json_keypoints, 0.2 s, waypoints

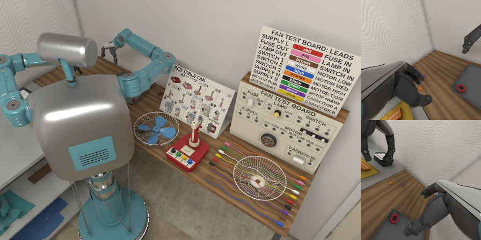R 544 -238 269, 4 13 -99, 85 52 10, 93, tips 15 -5 124, 21 102 125, 4 103 125. L 492 -44 271, 11 -32 -94, -95 -31 0, 42, tips 15 -18 124, 21 -76 125, 4 -76 125. Base. Camera -1003 -9 1281, 64 -29 -71, -40 -92 2
{"right": {"points": [539.8, -253.9, 387.7, 496.5, -267.5, 263.2, 592.1, -209.1, 274.5], "thumb": [15.2, -5.3, 124.3], "index": [20.7, 101.9, 125.3], "middle": [4.1, 102.8, 125.4]}, "left": {"points": [479.0, -5.4, 384.4, 462.3, -53.7, 271.4, 521.5, -34.4, 271.6], "thumb": [15.0, -18.4, 124.5], "index": [20.7, -75.6, 125.4], "middle": [3.8, -75.8, 125.5]}, "base": [0.0, 0.0, 0.000]}

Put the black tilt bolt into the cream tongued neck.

{"right": {"points": [575.1, -304.3, 318.4, 553.0, -319.7, 195.8, 613.9, -278.1, 201.9], "thumb": [15.2, 15.9, 124.3], "index": [20.7, 82.3, 125.6], "middle": [4.1, 82.5, 125.2]}, "left": {"points": [480.7, -5.4, 383.8, 463.0, -54.1, 271.2, 522.3, -34.3, 270.6], "thumb": [15.1, -18.5, 124.8], "middle": [3.7, -75.8, 125.5]}, "base": [0.2, 0.4, 0.001]}
